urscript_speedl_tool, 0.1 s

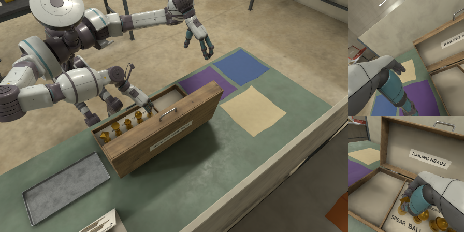R -177 957 807, 21 95 24, 66 4 -75, 6, tips 21 45 153, 30 72 155, 5 71 154. L 90 748 998, 0 100 0, -74 0 67, 119, tips 22 14 152, 30 -130 154, 6 -130 154. Base. Camera 1056, -3 79 61, 100 4 0

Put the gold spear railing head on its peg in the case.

speedl(in_tool([-0.009, 0.004, 0.030, 0.00, 0.00, 0.00]), a=5) # right
rq_move(255) # right
set_thumb([0.000, 0.000, 0.000]) # right
set_index([0.000, 0.000, 0.000]) # right
set_middle([0.000, 0.000, 0.000]) # right
speedl(in_tool([0.000, 0.000, 0.000, 0.00, 0.00, 0.00]), a=5) # left
rq_move(0) # left
set_thumb([0.000, 0.000, 0.000]) # left
set_index([0.000, 0.000, 0.000]) # left
set_middle([0.000, 0.000, 0.000]) # left
set_base([0.000, 0.000, 0.00])
